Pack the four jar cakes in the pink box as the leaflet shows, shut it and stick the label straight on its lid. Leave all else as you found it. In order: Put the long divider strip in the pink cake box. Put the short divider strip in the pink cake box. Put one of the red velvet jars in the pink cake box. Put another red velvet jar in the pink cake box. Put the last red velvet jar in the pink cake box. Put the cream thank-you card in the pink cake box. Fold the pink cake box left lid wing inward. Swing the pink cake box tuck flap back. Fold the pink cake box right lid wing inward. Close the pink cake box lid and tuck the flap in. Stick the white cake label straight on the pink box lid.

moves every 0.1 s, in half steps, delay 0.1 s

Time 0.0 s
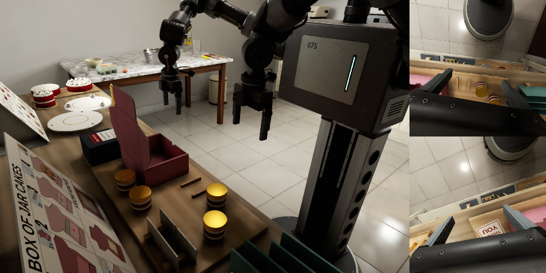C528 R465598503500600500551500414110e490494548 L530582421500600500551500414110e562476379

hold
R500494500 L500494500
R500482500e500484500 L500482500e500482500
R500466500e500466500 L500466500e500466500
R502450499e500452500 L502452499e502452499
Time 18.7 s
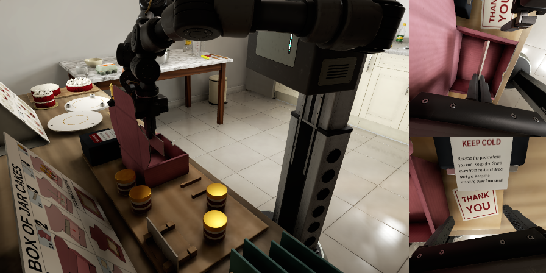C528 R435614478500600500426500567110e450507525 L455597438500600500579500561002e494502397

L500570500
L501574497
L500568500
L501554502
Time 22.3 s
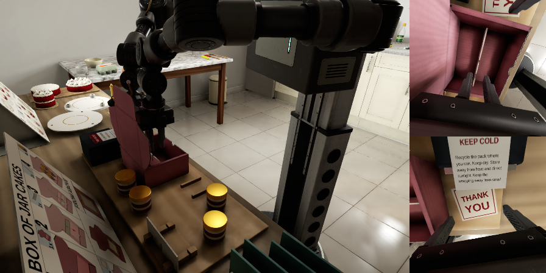C528 R435614478500600500426500567110e450507525 L464604428499600500580501561024e496506383

L594500396
L594502400
L590502397
L582502395e563488394
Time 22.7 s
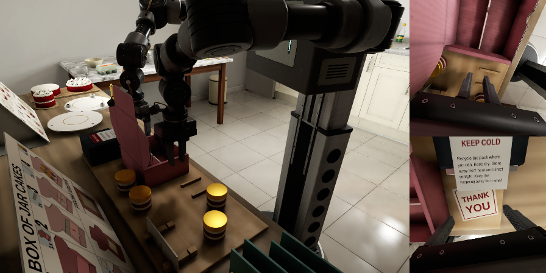C528 R435614478500600500426500567110e450507525 L482604408499600500580501561024e506505360

L560502382
L532504374
L503506369
L485508370
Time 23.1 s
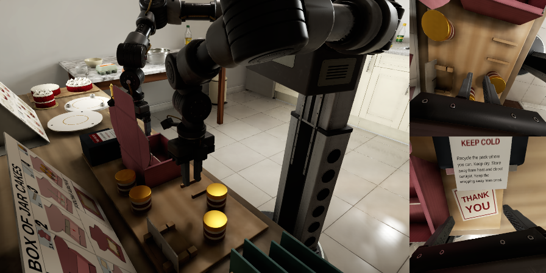C528 R435614478500600500426500567110e450508525 L490605383499600500580500561024e520503341

L471506368
L471506368e542496464
L471506368e532492474
L472506370e525496480
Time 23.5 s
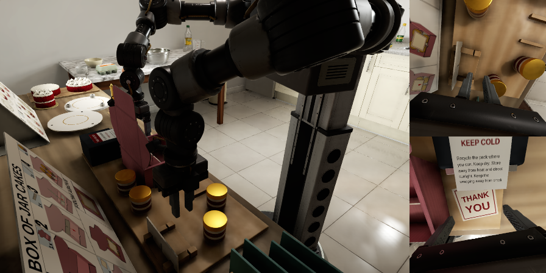C528 R435614478500600500426500567110e450507525 L484606357500600500580500561024e529503332

L479504405e516504487
L491502453
hold
hold
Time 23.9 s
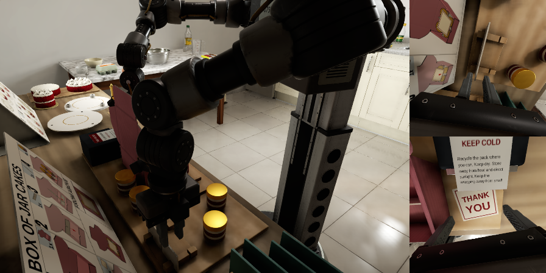C528 R435614478500600500426500567110e450507525 L482607345500600500580500561024e531503331

hold
hold
L497528499
L496554497
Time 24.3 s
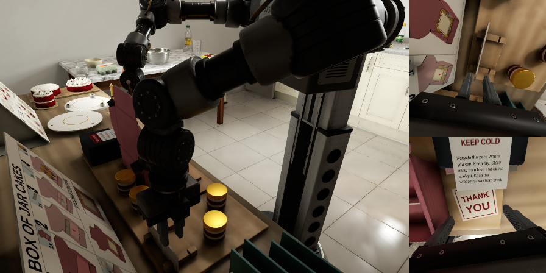C528 R435614478500600500426500567110e450507525 L482608345500600500580500561024e531504331

L499562498
L497546499500502500476
L501524502
L501508502
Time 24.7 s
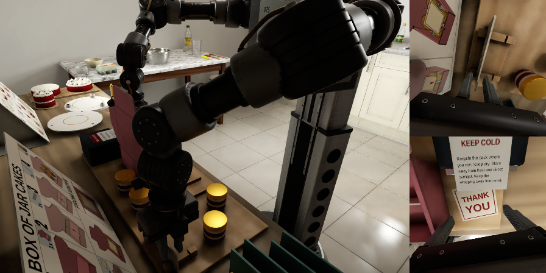C528 R435614478500600500426500567110e450507525 L481617345500600500580500560017e529511332

hold
hold
hold
L500498500
L500484500
